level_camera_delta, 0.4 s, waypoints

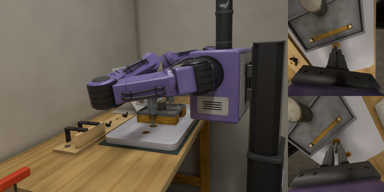R 122 271 1230, 0 100 -1, -59 0 80, 16. L 22 270 1002, 0 100 0, 60 0 -80, 6. Base. Camera 363, -1 20 98, 100 6 0

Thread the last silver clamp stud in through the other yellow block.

R499500500 L499497501500524500494 B500500500
